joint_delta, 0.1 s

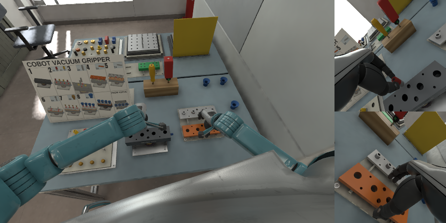R joints -11 32 -17 114 2 -62 42, 361 -285 50, 0 0 -100, 98 -18 0, 80, tips 15 -1 125, 24 94 125, 6 94 125. L joints 45 13 -77 101 11 -84 69, 410 -21 136, 0 0 -100, -99 17 0, 3, tips 15 -34 124, 16 -60 126, 6 -44 66. Torso joints 507. Base. Head -17 56. Camera 88 -21 672, 53 -17 -83, -30 -96 0

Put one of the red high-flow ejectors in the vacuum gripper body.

R500500500499500501500501t500500500i500500500m500500500 L488425483464469469520497t501495499i501505499m500500501 E501500
